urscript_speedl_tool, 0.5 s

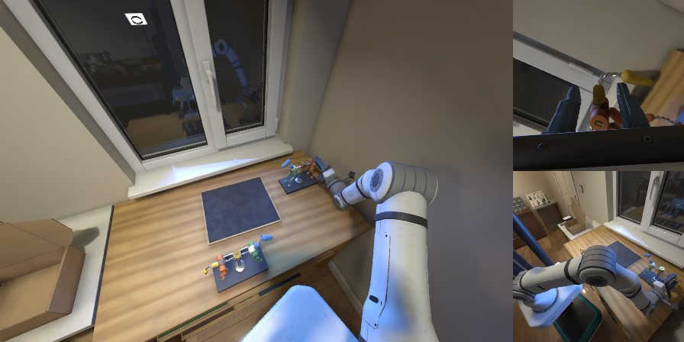R 309 601 626, -34 -10 94, 42 87 25, 40. Base. Head 52 47. Camera 1547, 0 73 68, 100 0 0

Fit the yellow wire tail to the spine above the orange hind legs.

speedl(in_tool([-0.024, -0.036, -0.086, -0.27, -0.38, -0.91]), a=5)
rq_move(162)
set_base([0.000, 0.000, 0.000])
set_head([0.00, 0.00])
